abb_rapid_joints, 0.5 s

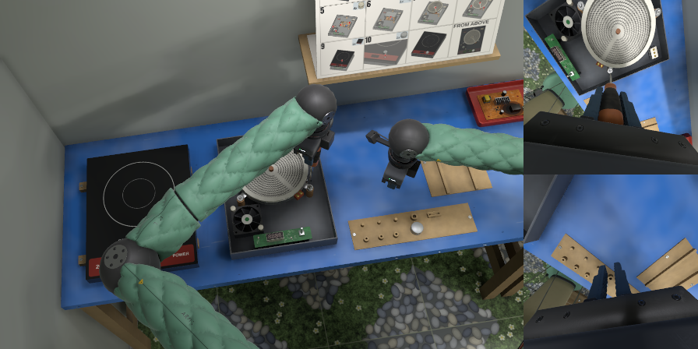R joints 54 41 -68 116 -116 99 20, 656 -122 118, 0 0 -100, 74 -67 0, 14. L joints 70 35 -73 108 75 -100 115, 732 75 228, 0 0 -100, 72 -70 0, 29. Torso joints 768. Base. Camera 105 317 1415, 46 -8 -89, -26 -96 -5
T_ROB_R: MoveAbsJ [53.9,40.5,-67.9,115.7,-115.8,98.6,19.8], vmax, fine, tool0;
T_ROB_R: g_MoveTo 14.0;
T_ROB_L: MoveAbsJ [69.8,35.0,-72.7,107.6,75.3,-99.6,114.7], vmax, fine, tool0;
T_ROB_L: g_MoveTo 28.9;
Set_torso [767.7];
Set_base [0.0,0.0,0.0];

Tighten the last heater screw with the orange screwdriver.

T_ROB_R: MoveAbsJ [54.0,40.5,-67.8,115.8,-115.7,98.7,19.8], vmax, fine, tool0;
T_ROB_L: MoveAbsJ [67.2,34.2,-69.6,107.5,73.6,-101.7,155.2], vmax, fine, tool0;
T_ROB_L: g_MoveTo 0.0;
Set_torso [766.8];
